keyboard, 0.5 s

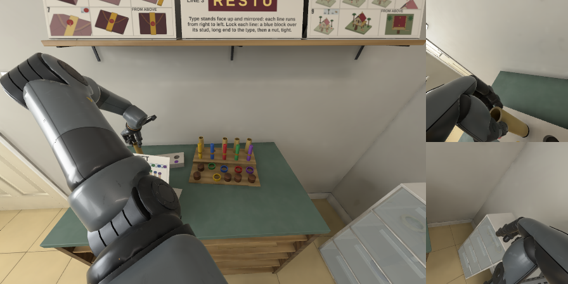R 515 205 55, 0 100 0, 79 0 61, 96, tips 17 -13 122, 29 106 123, 6 107 125, -18 107 121. L -415 477 610, -1 100 -3, 88 0 -47, 22, tips 17 -28 123, 25 -66 124, 6 -67 124, -14 -43 56. Base. Head 52 37. Camera 636, 0 60 80, 100 0 0

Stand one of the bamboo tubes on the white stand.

L> f25 x15
